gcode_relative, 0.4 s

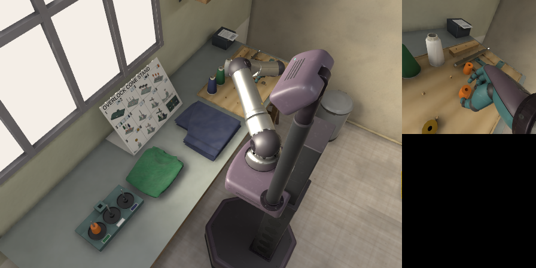R 369 -580 54, 33 18 -93, 47 -88 0, 27, tips 15 18 124, 15 76 125, 6 43 74, -10 40 66, -22 39 60. Base. Camera -130 773 1363, 33 -51 -79, -84 -54 1

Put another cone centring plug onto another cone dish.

G91 G1 X0.0 Y-0.1 Z-3.8 A0.0 B0.0 C0.0 S25.4
M100 (thumb) 0.0 2.5 0.0
M100 (index) 0.1 -2.9 0.0
